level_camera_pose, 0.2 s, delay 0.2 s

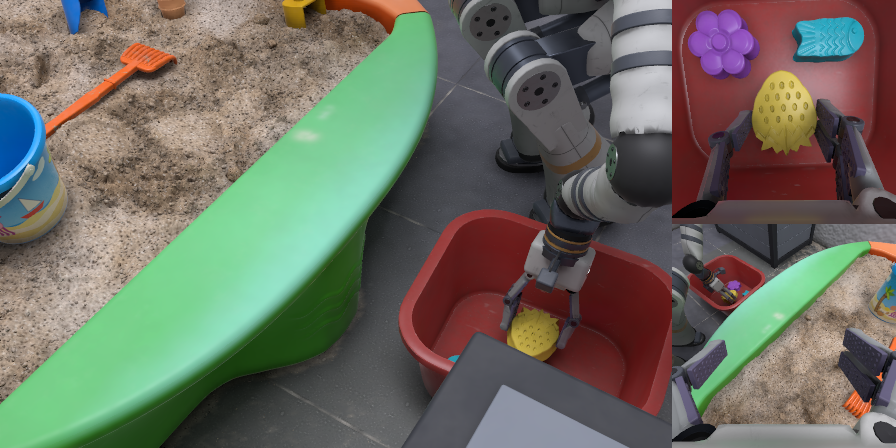R -86 561 1152, 13 66 -74, -98 -1 -18, 120. L 313 989 743, -13 96 -24, -87 1 49, 71. Camera 1050, 1 72 69, 100 -1 0
R478640538513566426402499482120 L578747436487596476413501549071

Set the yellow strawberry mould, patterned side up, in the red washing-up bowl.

L578748436487596476413501549070
